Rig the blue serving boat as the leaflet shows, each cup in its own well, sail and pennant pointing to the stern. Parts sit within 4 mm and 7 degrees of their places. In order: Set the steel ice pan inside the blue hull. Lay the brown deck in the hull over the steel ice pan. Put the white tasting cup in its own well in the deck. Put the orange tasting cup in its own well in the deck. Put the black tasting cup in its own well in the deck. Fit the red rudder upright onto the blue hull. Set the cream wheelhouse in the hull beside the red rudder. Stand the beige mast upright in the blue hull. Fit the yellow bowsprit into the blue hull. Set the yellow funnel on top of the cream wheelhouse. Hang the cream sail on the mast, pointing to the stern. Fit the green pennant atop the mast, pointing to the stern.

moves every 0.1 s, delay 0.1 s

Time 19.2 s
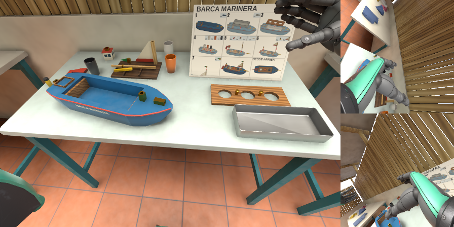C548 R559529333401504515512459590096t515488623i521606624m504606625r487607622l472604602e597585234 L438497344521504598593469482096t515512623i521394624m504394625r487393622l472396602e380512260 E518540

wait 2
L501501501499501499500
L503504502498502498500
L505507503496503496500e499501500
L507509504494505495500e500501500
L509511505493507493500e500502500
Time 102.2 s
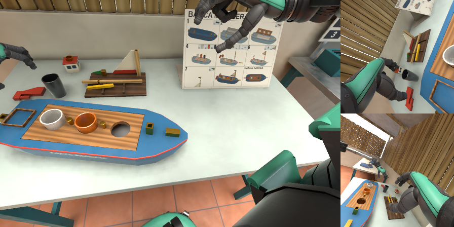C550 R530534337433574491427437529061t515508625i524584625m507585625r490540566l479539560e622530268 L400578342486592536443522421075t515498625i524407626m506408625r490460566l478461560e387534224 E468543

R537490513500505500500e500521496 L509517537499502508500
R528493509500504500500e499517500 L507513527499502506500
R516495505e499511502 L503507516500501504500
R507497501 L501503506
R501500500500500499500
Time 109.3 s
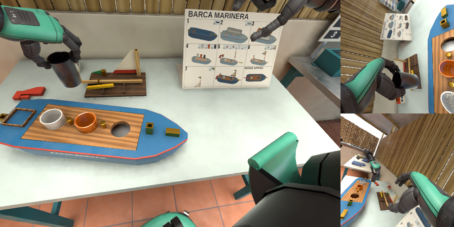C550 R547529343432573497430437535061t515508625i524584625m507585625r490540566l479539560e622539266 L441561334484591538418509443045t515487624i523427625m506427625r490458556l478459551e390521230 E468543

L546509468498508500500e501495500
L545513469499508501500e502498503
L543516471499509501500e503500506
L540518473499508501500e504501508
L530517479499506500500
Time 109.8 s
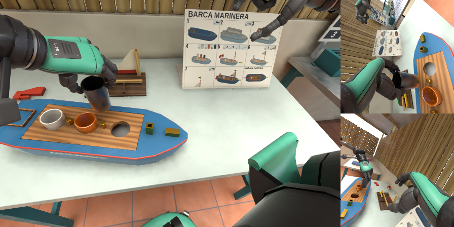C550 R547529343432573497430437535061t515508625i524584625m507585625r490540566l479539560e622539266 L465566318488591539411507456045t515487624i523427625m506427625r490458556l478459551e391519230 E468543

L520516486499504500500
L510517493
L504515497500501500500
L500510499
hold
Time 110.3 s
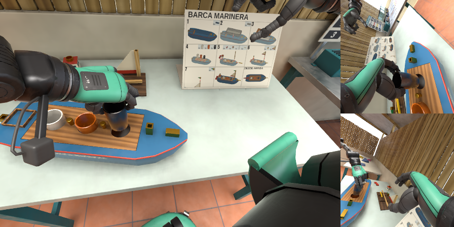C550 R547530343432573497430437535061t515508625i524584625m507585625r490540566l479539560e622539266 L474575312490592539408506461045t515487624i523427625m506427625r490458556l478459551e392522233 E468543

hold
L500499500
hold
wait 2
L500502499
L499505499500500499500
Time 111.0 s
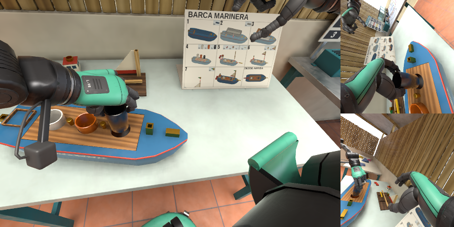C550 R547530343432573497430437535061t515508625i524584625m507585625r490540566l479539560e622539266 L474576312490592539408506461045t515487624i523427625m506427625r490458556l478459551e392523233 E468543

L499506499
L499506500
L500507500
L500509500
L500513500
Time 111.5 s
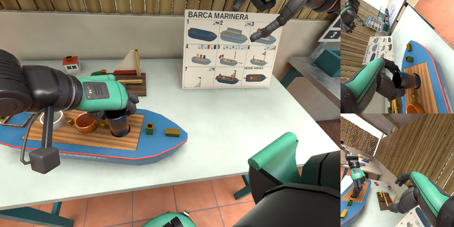C550 R547530343432573497430437535061t515508625i524584625m507585625r490540566l479539560e622539266 L474580312491592539408507461045t515487624i523427625m506427625r490458556l478459551e391525233 E468543

L500517500e500506502
L500520499e500507502
L500520500e500509502
L500518500e501510502
L500516499e500509501
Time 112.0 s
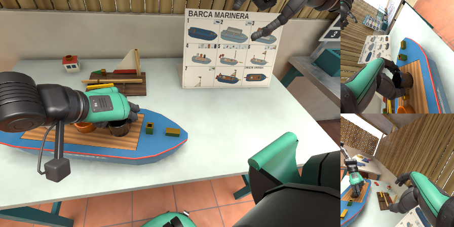C550 R547529343432573497430437535061t515508625i524584625m507585625r490540566l479539560e622539266 L474589312491592539408507461045t515487624i523427625m506427625r490458556l478459551e392528234 E468543

L500510499e500505500
hold
L500499500
hold
hold
hold
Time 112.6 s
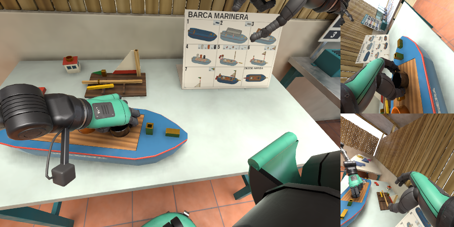C550 R547530343432573497430437535061t515508625i524584625m507585625r490540566l479539560e622539266 L474593311491592539408507461045t515487624i523427625m506427625r490458556l478459551e392531234 E468543

Lt500484498i499508499m500508498r500499500
Lt499500500i500501500m500501500r500500499
Lt500501500i500499500m500499500r500501500
L500500500t500501500i500498500m500498500r500501500
Lt500501500i500497500m500498500
Lt500502500i500497500m500497500r500499500
Lt500505500i500492500m500491500r500500503l500500502
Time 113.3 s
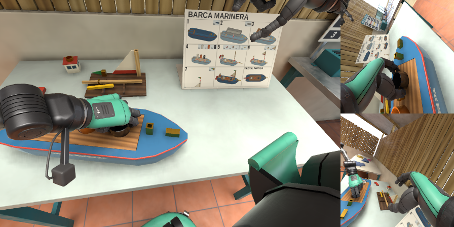C550 R547530343432573497430437535061t515508625i524584625m507585625r490540566l479539560e622539266 L474593312491592539408507461051t514490624i523424625m506424625r490459556l478459551e392531234 E468543

Lt501503500r500501504l500501503
Lt501500500i500494500r500501507l501502506
hold
Lt500498500m501500500r500500503l500500503
Lr500500502l500500502
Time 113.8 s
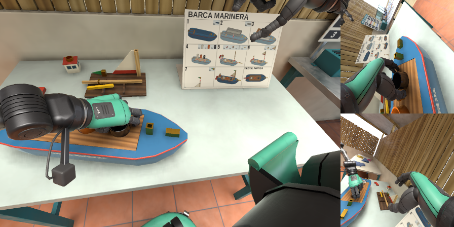C550 R547530343432573497430437535061t515508625i524584625m507585625r490540566l479539560e622539266 L474593312491592539408507461062t515493624i523416625m506416625r490460562l479461556e392531234 E468543

L500496499t500499500r500500502l500500502
L501489498r500500502l501501502
L501482496r500500502
L501479495
L500480496
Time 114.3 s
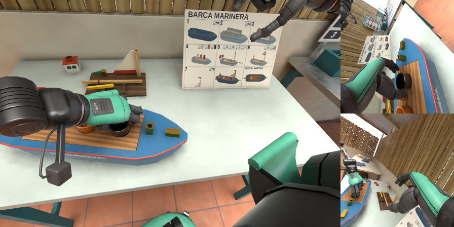C550 R547530343432573497430437535061t515508625i524584625m507585625r490540566l479539560e622539266 L474588310491592539408507462060t515491624i523416625m507416625r490460566l479461559e391529233 E468543

L501483497
L501489498
L500495499
hold
L500499500
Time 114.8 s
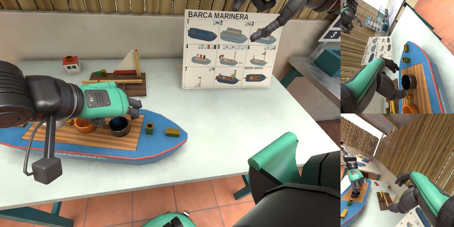C550 R547530343432573497430437535061t515508625i524584625m507585625r490540566l479539560e622539266 L474582309491592539408507461060t515491624i523416625m507416625r490460566l479461559e391526232 E468543

hold
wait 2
L494497497500499498500
L487494493501497496500
L474489487501494493500e485499465
L463484483500493491500
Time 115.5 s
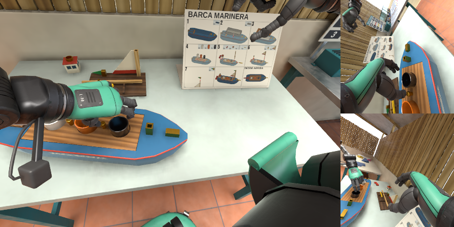C550 R547530343432573497430437535061t515508625i524584625m507585625r490540566l479539560e622539266 L471580307493592539409511459060t515491624i523416625m507416625r490460566l479461559e389526228 E468543

R500499499 L455480481500492490500
L452479481501491489500
L450480481500490489500
L449479481500490489500
L449479480500491489500
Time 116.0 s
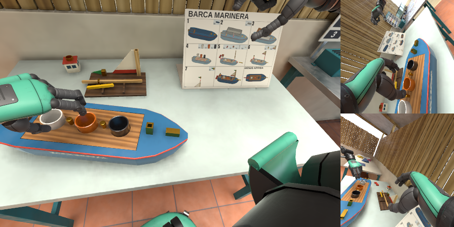C550 R547529343432573497430437535061t515508625i524584625m507585625r490540566l479539560e622539266 L448569298504591540421528445060t515491624i523416625m507416625r490460566l479461559e382528199 E468543

L448479480500491489500
L447479480500490489500
L447478480500490488500
L447478480500490488500
L447478480500491488500
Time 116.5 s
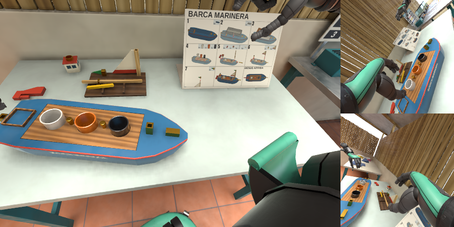C550 R547529343432573497430437535061t515508625i524584625m507585625r490540566l479539560e622539266 L419557287516589543441544432060t515491624i523416625m507416625r490460566l479461559e388531169 E468543

L448479478500491489500
L449479476500490489500
Re501500500 L453478472501490488500e514505476
L457478467501490488500
L462479461500490488500
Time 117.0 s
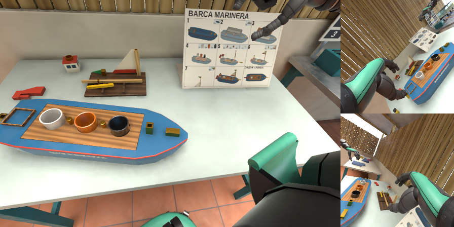C550 R547529343432573497430437535061t515508625i524584625m507585625r490540566l479539560e622539265 L397547275526584548461554425060t515491624i523416625m507416625r490460566l479461559e394531158 E468543

L467479456500491489500
L471480452500491489500e522507475
L474480451500491489500
L476482453500492490500
L479484458500493491500
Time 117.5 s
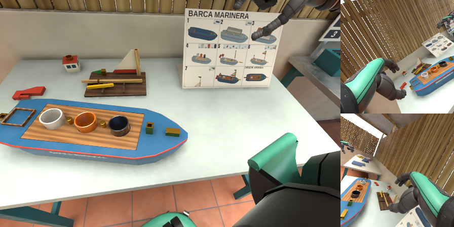C550 R547529343432573497430437535061t515508625i524584625m507585625r490540566l479539560e622539266 L381536252533578554486560421060t515491624i523416625m507416625r490460566l479461559e405535145 E468543

L484488468500494493500
L489491478500496495500e508506494
L494495489e503506498
hold
L500500500
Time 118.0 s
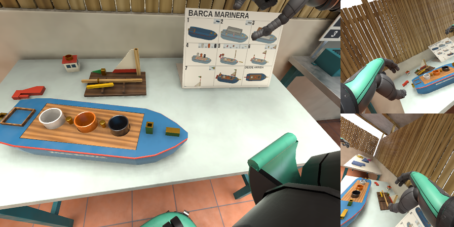C550 R548529343432573497430437535061t515508625i524584625m507585625r490540566l479539560e622539265 L375530239536574557498561421060t515491624i523416625m507416625r490460566l479461559e411537140 E468543

hold
B500501500
B501505500
B503512500
B506521500
B508531500
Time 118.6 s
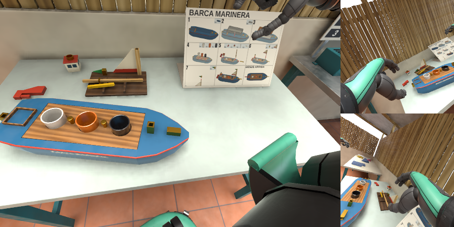C551 R547529343432573497431437535061t515508625i524584625m507585625r490540566l479539560e620539265 L375530239535575556497561421060t515491624i523416625m507416625r490460566l479461559e408537139 E468543

B509539500
B511547500
B513553500
B515559500
B516564500
